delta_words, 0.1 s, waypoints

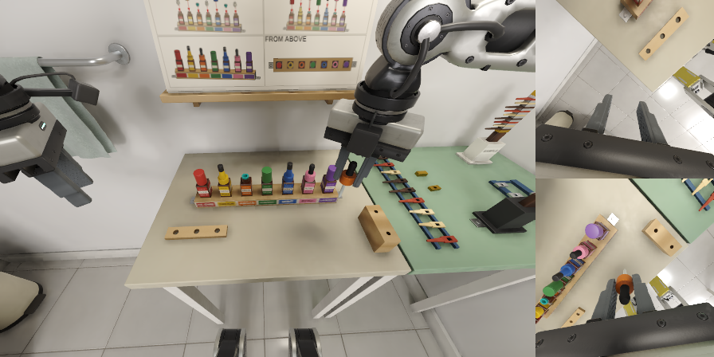R 147 227 234, 1 100 1, 84 0 -54, 24. L -311 221 198, 0 100 0, 54 0 -84, 39. Base. Head 0 45. Camera 393, 0 71 71, 100 0 0

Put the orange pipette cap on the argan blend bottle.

R left 113 up 2 away 33 tipnear 1 ccw 19 tipleft 1 close 24 L right 0 tipaway 0 open 1 E497499
